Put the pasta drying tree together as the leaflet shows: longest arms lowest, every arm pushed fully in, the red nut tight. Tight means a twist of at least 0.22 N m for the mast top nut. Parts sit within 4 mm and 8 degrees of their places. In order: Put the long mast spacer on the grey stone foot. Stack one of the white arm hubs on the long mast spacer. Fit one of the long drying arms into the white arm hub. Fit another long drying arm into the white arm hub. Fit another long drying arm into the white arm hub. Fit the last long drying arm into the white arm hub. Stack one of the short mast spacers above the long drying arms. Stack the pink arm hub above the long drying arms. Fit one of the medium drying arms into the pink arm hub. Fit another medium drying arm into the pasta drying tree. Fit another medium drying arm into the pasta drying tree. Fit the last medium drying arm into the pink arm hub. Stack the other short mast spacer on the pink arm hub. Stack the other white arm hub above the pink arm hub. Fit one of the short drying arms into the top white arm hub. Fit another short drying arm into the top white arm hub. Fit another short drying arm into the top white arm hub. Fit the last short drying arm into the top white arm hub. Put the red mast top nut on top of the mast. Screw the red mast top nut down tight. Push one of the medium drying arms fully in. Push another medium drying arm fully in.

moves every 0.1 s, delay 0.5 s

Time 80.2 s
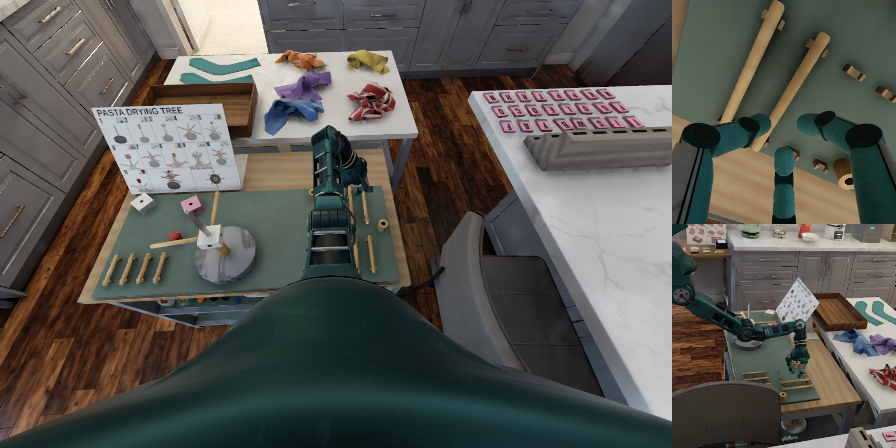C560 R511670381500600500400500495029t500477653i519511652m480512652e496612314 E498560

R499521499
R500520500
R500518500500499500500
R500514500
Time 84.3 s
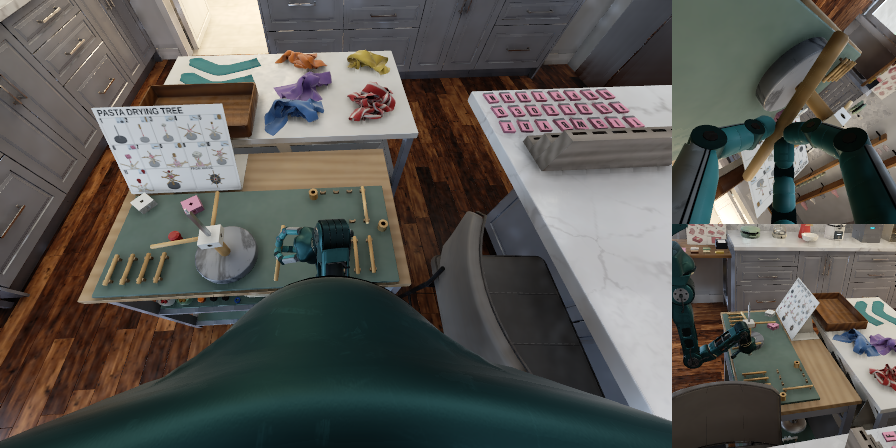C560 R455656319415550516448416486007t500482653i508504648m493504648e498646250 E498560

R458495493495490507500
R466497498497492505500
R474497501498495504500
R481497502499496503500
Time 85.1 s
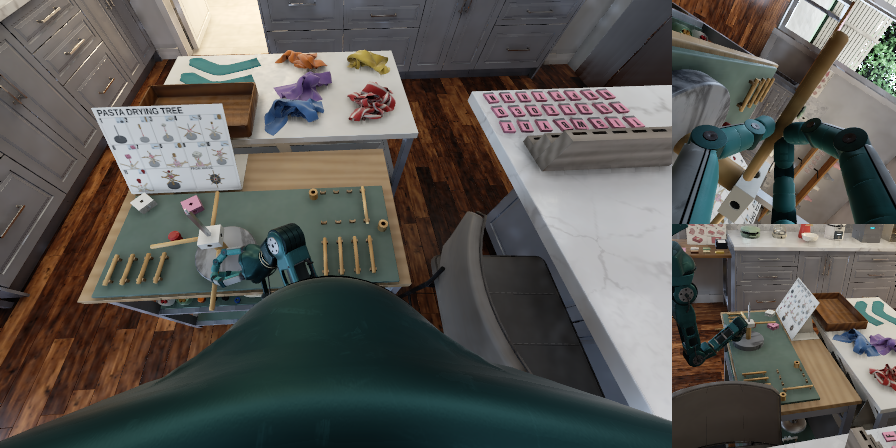C560 R420651303405527486473404497007t500482653i508504648m493504648e495645256 E498560

R499499501
R498499503500501500500
R498499504501502500500
R498499505501502500500
R498499504
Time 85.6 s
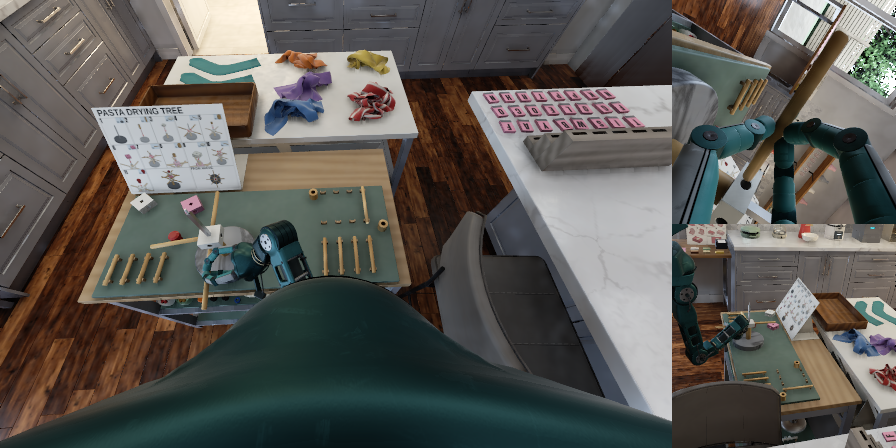C560 R417651303405526484475403496007t500482653i508504648m493504648e494645257 E498560

R499499504
R500500504
R500500505
R499500505
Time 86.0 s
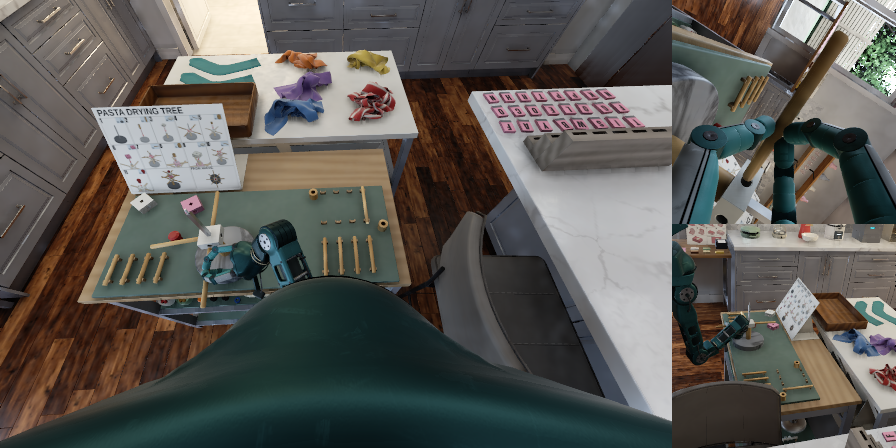C560 R417650305404526486474403496007t500482653i508504648m493504648e493645258 E498560

R499500505
R500500505
R500500505500499500500
R500501505501498500500
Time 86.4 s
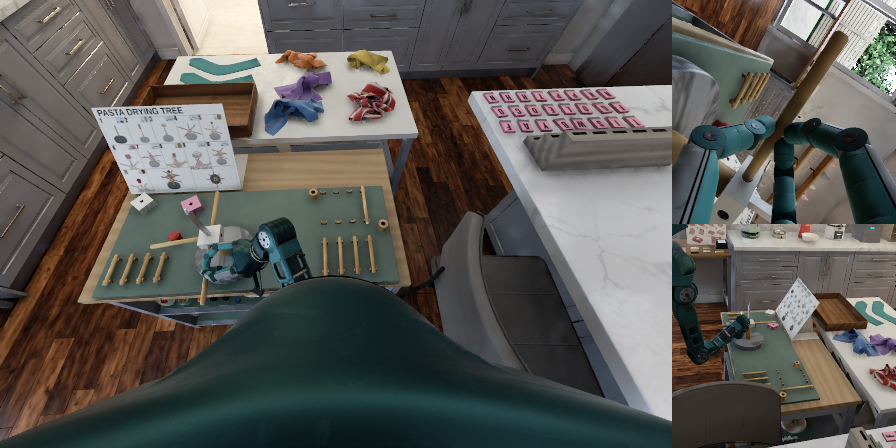C560 R416650307404526486475403496007t500482653i508504648m493504648e493644259 E498560

R500502505502499500500
R500503505502499500500
R500502505502500500500
R500501504502500500500
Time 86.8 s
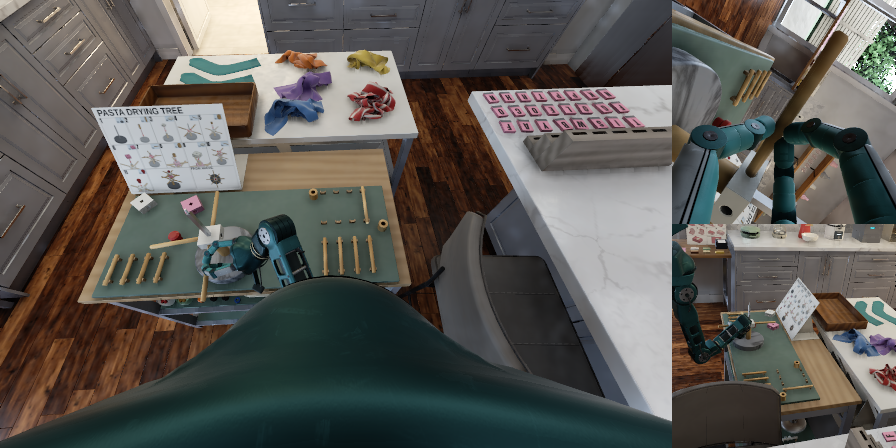C560 R416650309404526486475403496007t500482653i508504648m493504648e492644261 E498560

hold
R500500502
hold
R500500501
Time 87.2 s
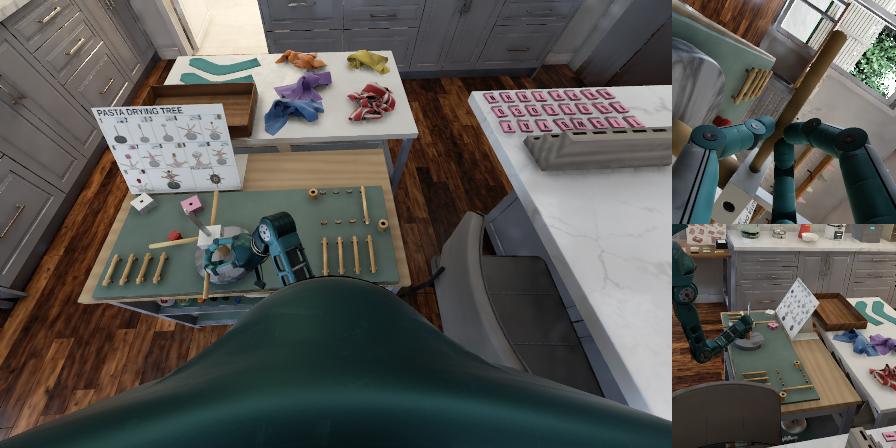C560 R416651311405526485475403493007t500482653i507504648m493504648e491644263 E498560

hold
hold
hold
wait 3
Rt500511494i497498498m503498498
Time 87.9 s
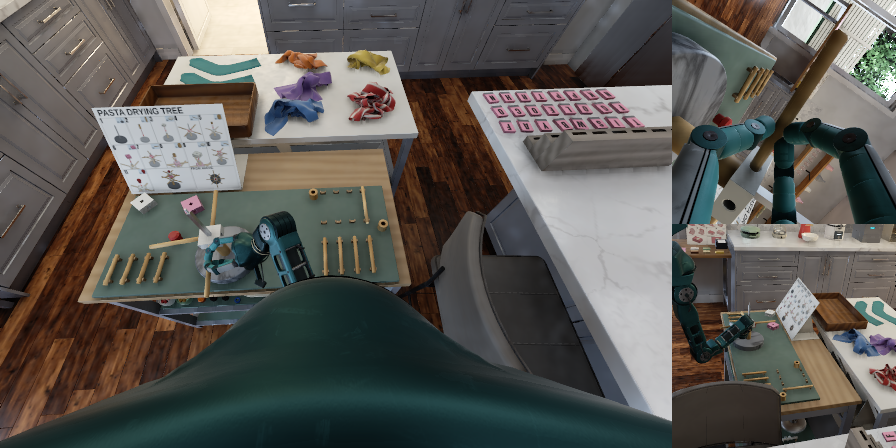C560 R416651311405526485475404492007t500482653i508504648m493504648e491644263 E498560

Rt500504497i504502501m496502501
Rt500497499i510506504m490506504
Rt500496500i512507505m488507505
Rt500495501i511506504m489507504
R500500500i505503501m495503501
Rt500499500i501501500
R500501499m501500500
R501501499
R502501498
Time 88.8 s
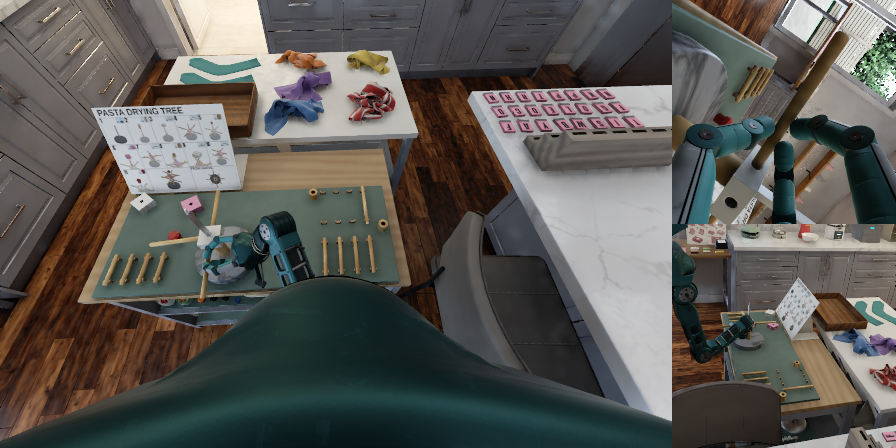C560 R416651311405526485475404492023t500479652i517510652m483510652e491644262 E498560

R509498498
R518495499
R530493502502500500500
R540492505506500499500
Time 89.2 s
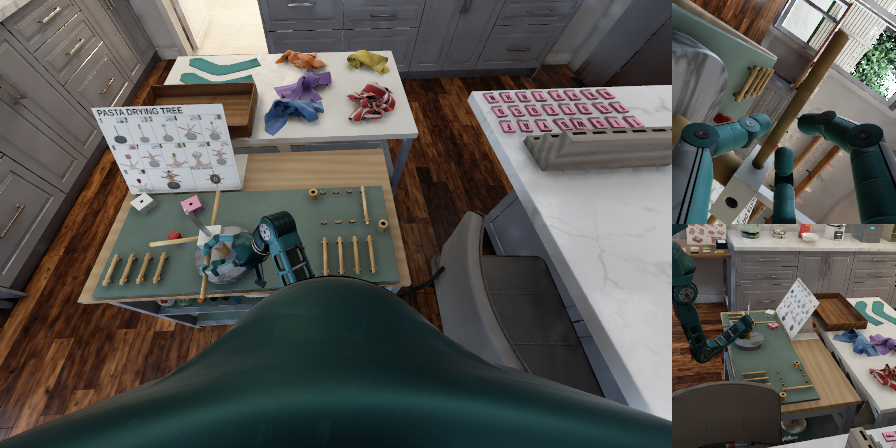C560 R416652311405526485475404492029t500477653i520511652m480511653e492644262 E498560

R548495512510502496500
R552498520514504493500
R553502528516506490500
R552504533515507489500
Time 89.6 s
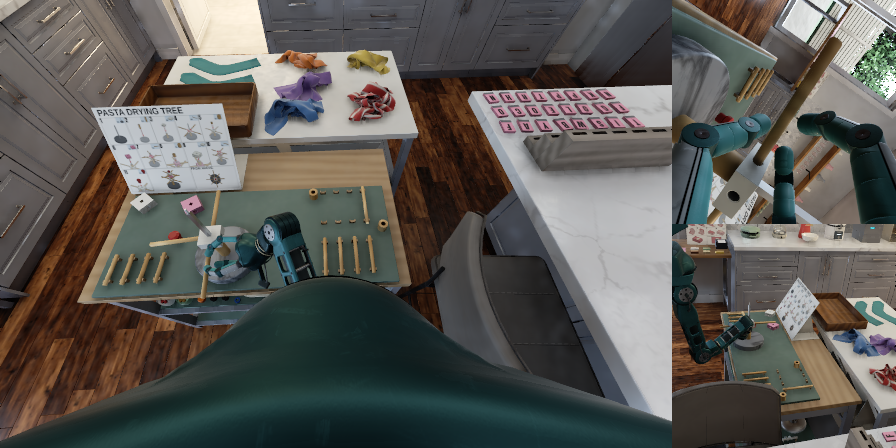C560 R421650311405526485475404491029t500477652i520511652m481511653e494644261 E498560

R550505536512507487500
R549506538510506486500
R548506539507506484500
R548506540505506483500
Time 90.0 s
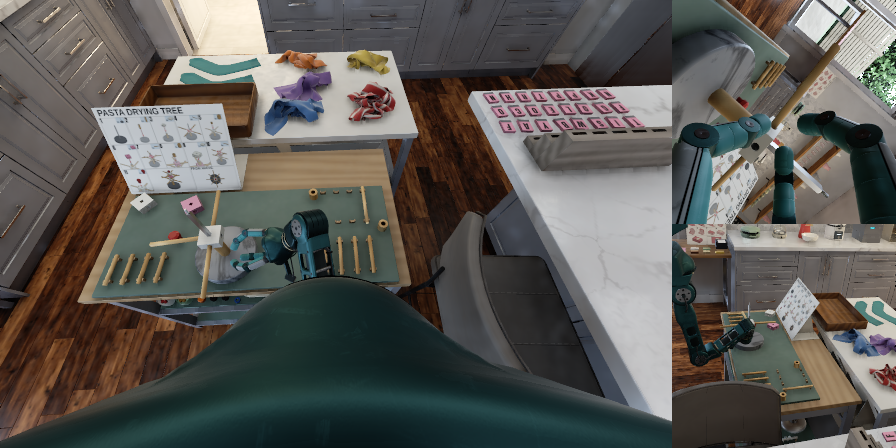C560 R441649317406534494468408478029t500477652i520511652m481511653e497645260 E498560

R547506540503506483500
R547507540501506483500
R547507540498506482500
R546506541495506481500
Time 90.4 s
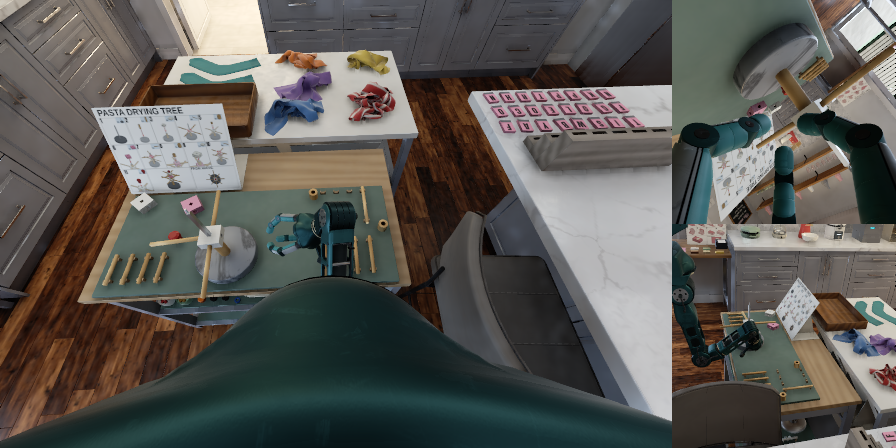C560 R462652332414550509450420467029t500477652i520511652m481511653e500643267 E498560

R545506540493507480500
R544507539492508480500
R542509537492508479500
R541510536492507479500
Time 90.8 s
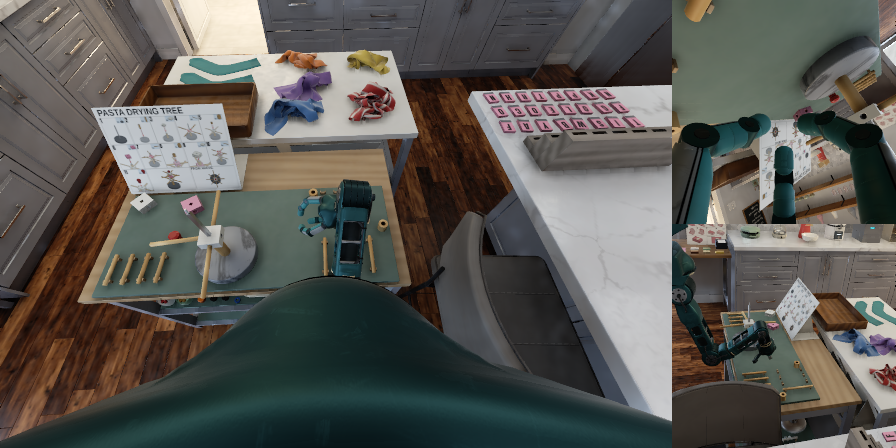C560 R482655348429568516430435470029t500477652i520511652m481511653e503639280 E498560

R538511533492506478500
R534513531492506478500
R527515526493504479500
R521517520494502480500
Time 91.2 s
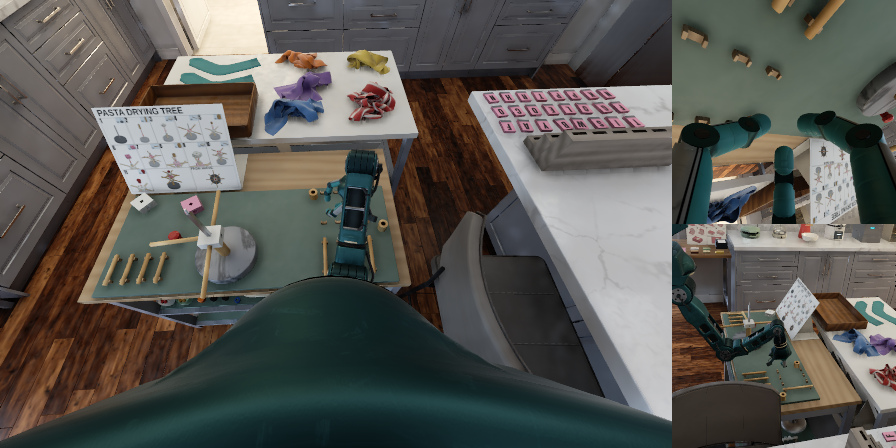C560 R501658364451586514413453483029t500477652i520511652m481511653e506629297 E498560

R515515514496500484500
R509512509498499488500
R504507505499499493500
hold
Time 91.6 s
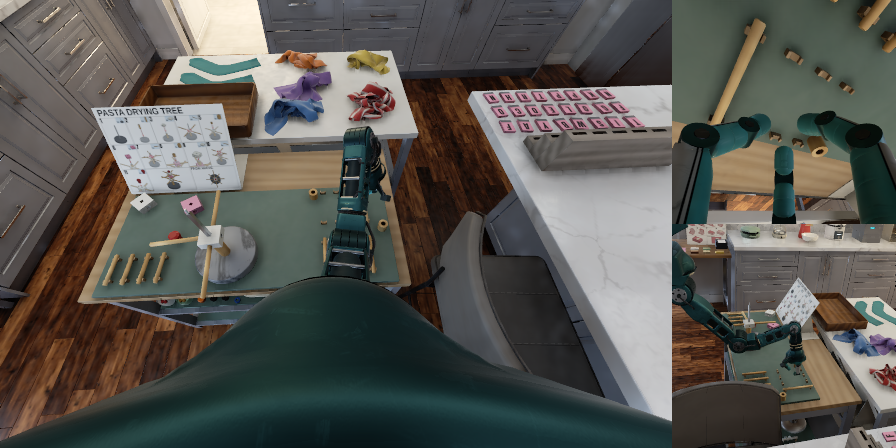C560 R517664377479598506402479495029t500477652i520511652m481511653e505617310 E498560

R500500501
hold
Rt500499500i501500500m499501500
R500506500t500494500i505503500m494503500
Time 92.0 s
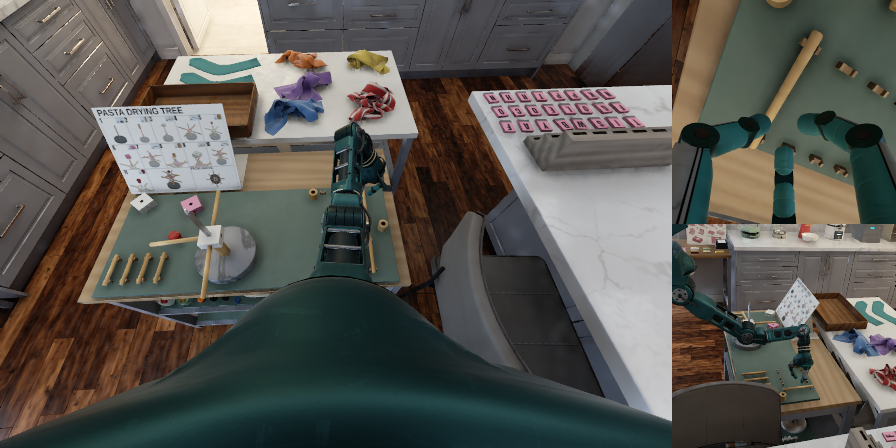C560 R523670382498600500400498496029t500477652i520511652m481511653e503611315 E498560

R499514499501499499500
R499519499
R499520499
R500518500
R500516500
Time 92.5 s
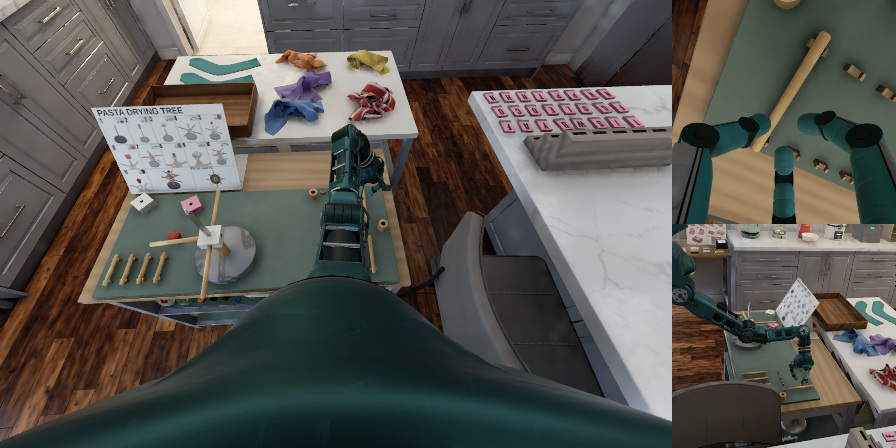C560 R524670382499600500400499495030t500477652i520512652m480511653e502611315 E498560

R500510500
hold
hold
hold
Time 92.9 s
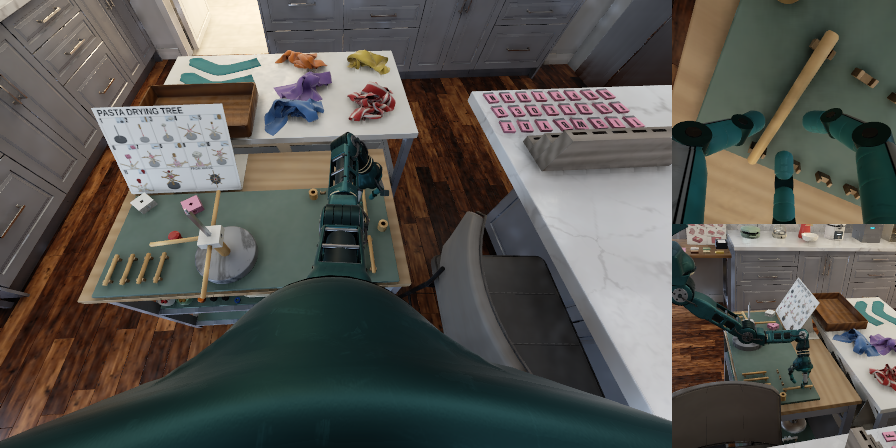C560 R523677382500600500400500494040t500472653i524514652m475514653e502611315 E498560

Rt500504500i497498500m504498500
Rt500510500i492495500m509495500
Rt500512500i490494500m511494500
Rt500502499i497498499m503498499
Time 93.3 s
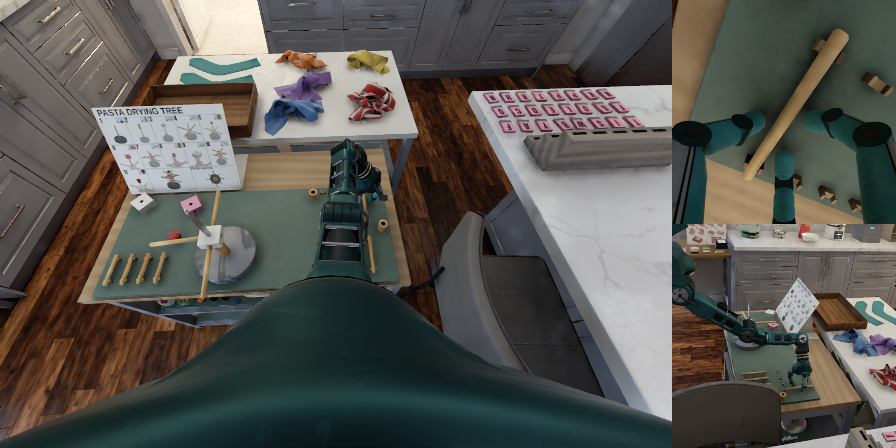C560 R523681382500600501400500494041t500472653i525514652m475514653e502610316 E498560

Rt500507497i491495496m509495496
Rt500511494i486492492m514492492
Rt500517493i480489489m520489489
hold
Ri489494493m511494493
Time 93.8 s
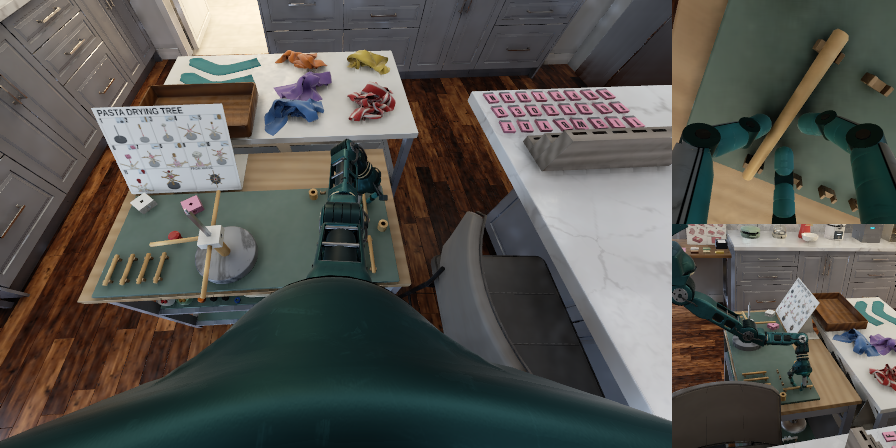C560 R523681382500600501400500494023t500481653i517510653m483510653e502610316 E498560

Ri490494494
hold
hold
R500499500
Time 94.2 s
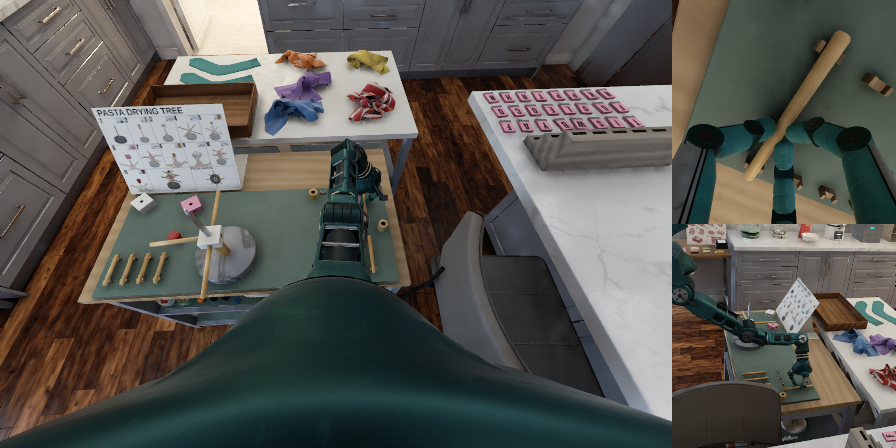C560 R523681382500600501400500494007t500482651i508504648m493504648e502610316 E498560

R500495500e500494500
R500487500e500486500
R500479500e500480500
R500473499e500480499
R500472499e500479499
R500474500e500478500
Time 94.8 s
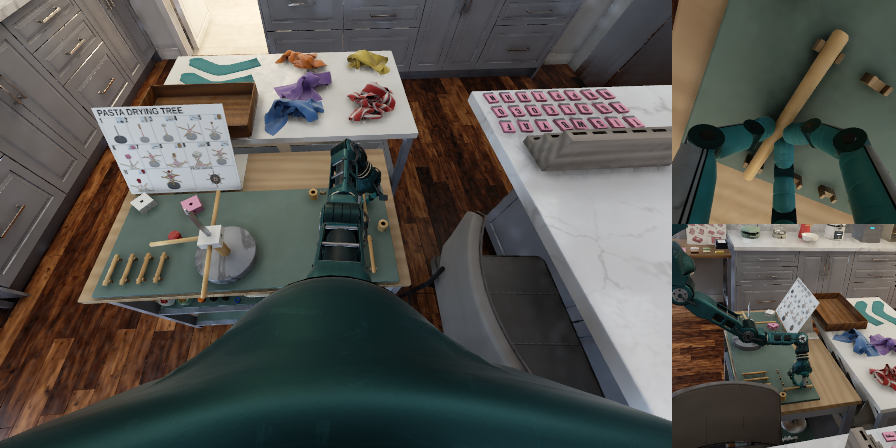C560 R523681382500600501400500494007t500482652i507504648m493504648e502610316 E498560

R500479500e500477501
R500479500e500478500
R500478500e500478500
R500478500e500478500
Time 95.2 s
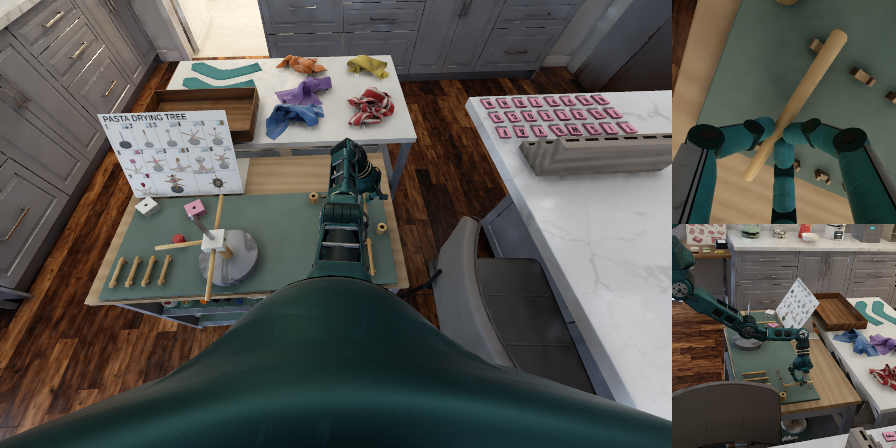C560 R523680382500600501400500494007t500482652i507504648m493504648e502610315 E498560

R500483500e500477501
R500490500e500481502
hold
hold
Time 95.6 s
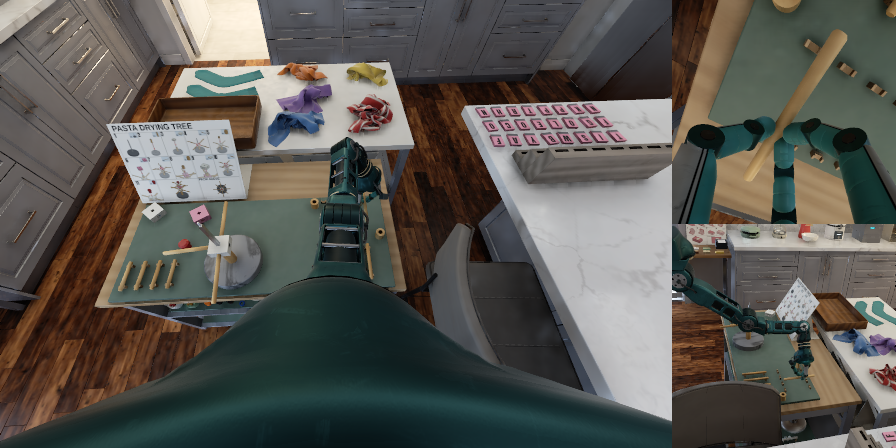C560 R523680382500600501400500494007t500482652i507504648m493504648e502611315 E498560

hold
hold
R499499499499499500500
R491499495497495501500
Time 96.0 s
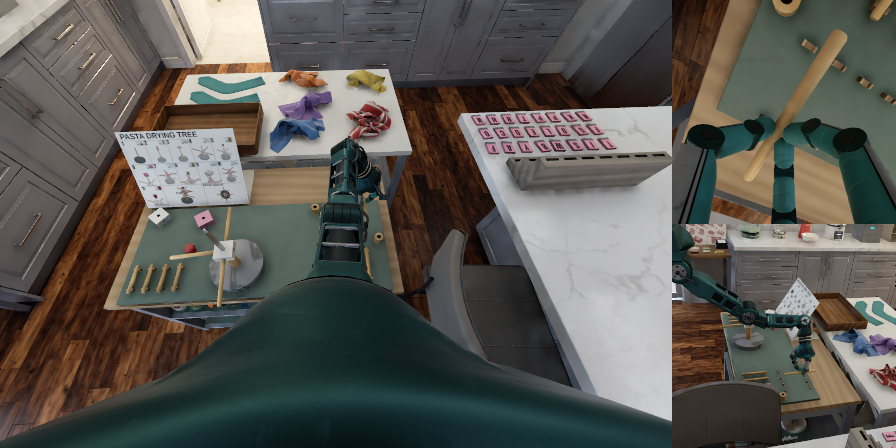C560 R523681382500600501400500494007t500482652i507504648m493504648e502610316 E498560

R480499490495491501500
R467499484493485502500
R457499479491480503500
R452498476490476504500
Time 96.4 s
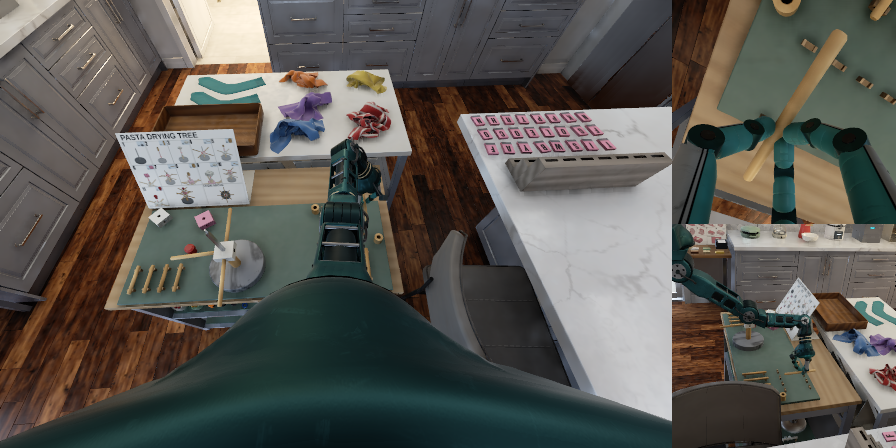C560 R523681381500600500400500494007t500482652i507504648m493504648e502610316 E498560

R450498474491474504500
R450498473492474505500
R450498472493473505500
R450497473495473505500
